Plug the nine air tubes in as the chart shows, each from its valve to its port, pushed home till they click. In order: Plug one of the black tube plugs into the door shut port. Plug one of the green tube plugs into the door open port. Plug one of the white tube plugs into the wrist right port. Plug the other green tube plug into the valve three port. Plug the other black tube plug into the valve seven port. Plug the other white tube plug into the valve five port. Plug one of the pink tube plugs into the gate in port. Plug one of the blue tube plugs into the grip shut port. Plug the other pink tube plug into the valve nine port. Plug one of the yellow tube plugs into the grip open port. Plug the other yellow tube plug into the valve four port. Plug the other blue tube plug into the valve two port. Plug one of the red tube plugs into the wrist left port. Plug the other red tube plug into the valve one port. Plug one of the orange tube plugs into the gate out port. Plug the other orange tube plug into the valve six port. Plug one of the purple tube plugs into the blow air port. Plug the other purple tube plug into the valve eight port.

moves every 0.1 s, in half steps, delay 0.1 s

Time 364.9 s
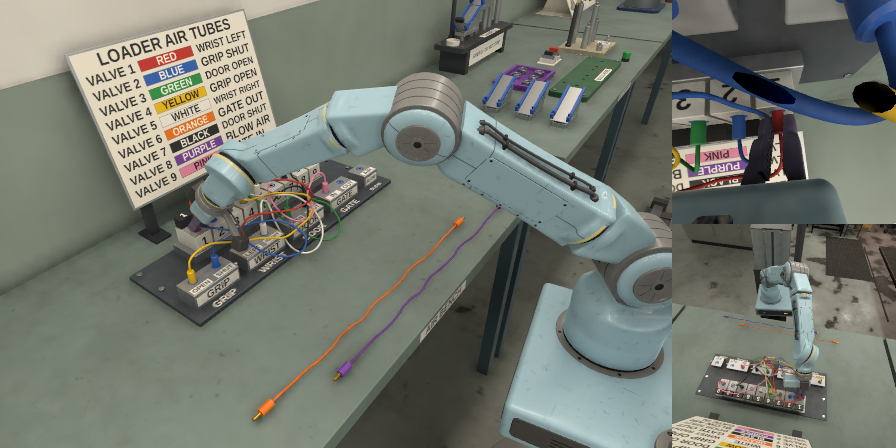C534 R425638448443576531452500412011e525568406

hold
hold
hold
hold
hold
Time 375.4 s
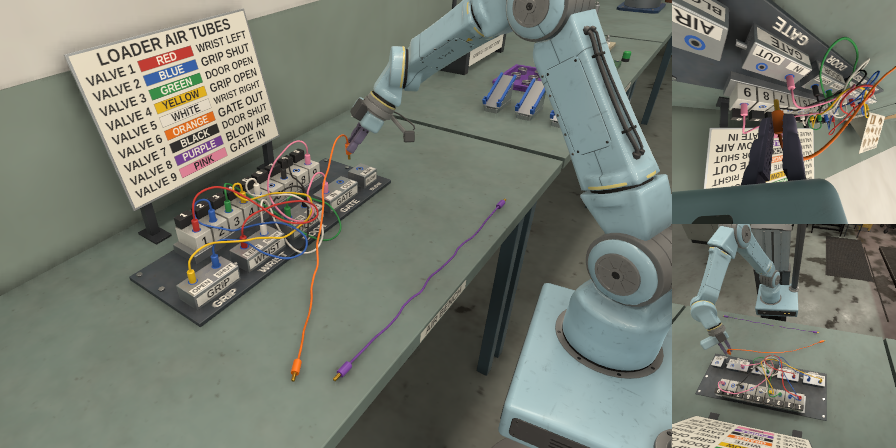C534 R501625497441580492513499401011e576542447

R485552510
R493538505
R498520502500502500500
R500510500
hold
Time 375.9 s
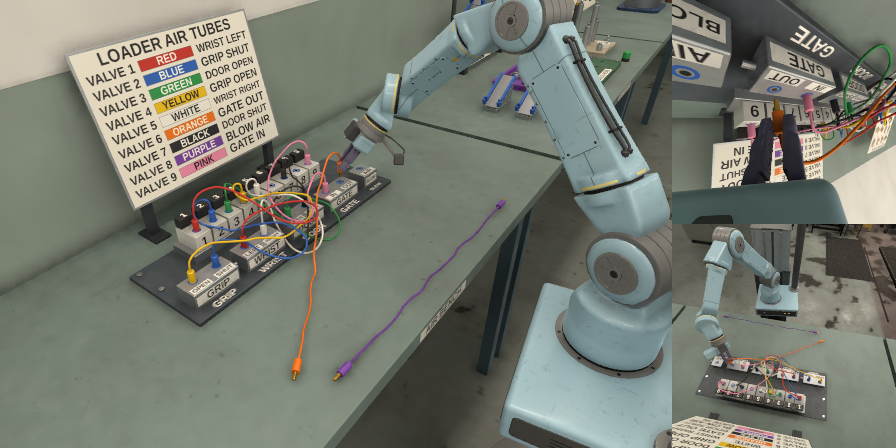C534 R497637500438578493511500401011e573548455

hold
hold
R500504500500500502500
R500510500
R500514502500498502500
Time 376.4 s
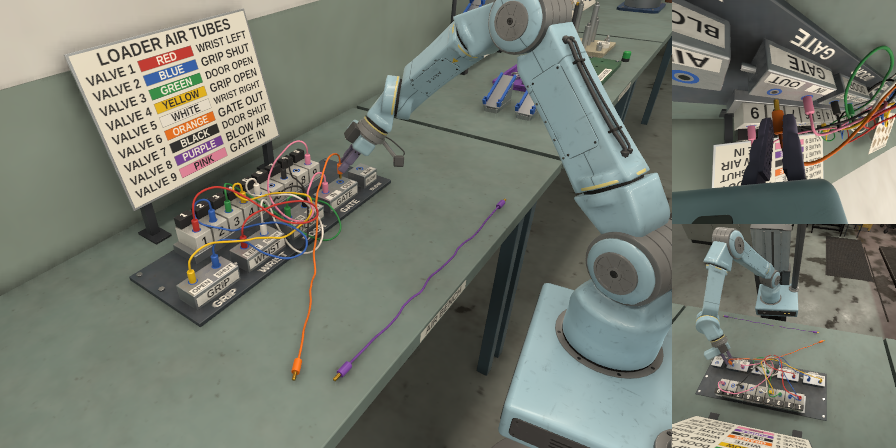C534 R497638500438578493510500401011e573549455

R498516500
R500520500
R500524500
R500530500
R500532500
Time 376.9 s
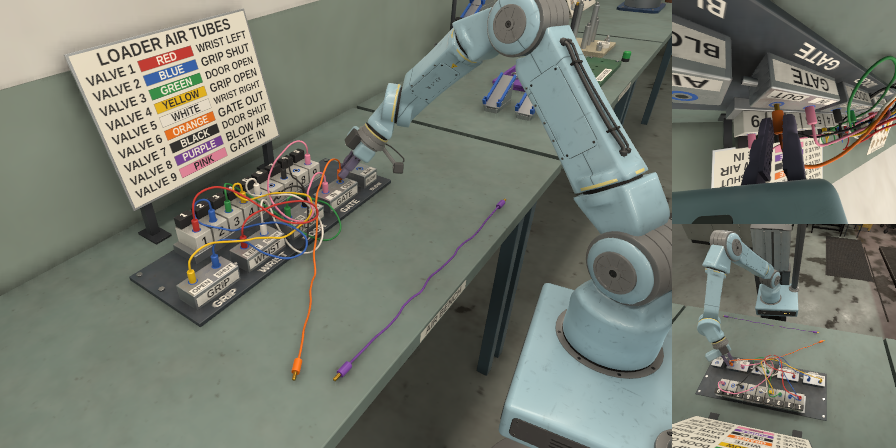C534 R497642500437577493511500401011e574551458

R500530500
hold
hold
R500514500500500498500
R500506500500500500510
R500504500500500500507
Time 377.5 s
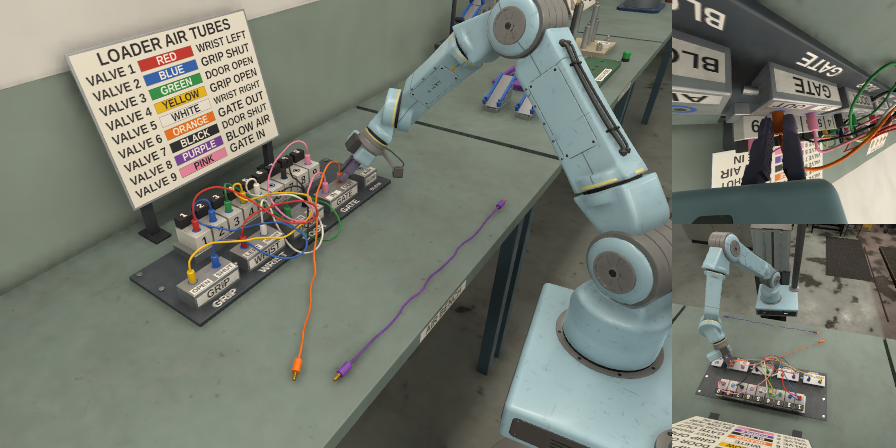C534 R497644500436576493511501401011e574552460

hold
hold
R500498500
R506492497
R512480497
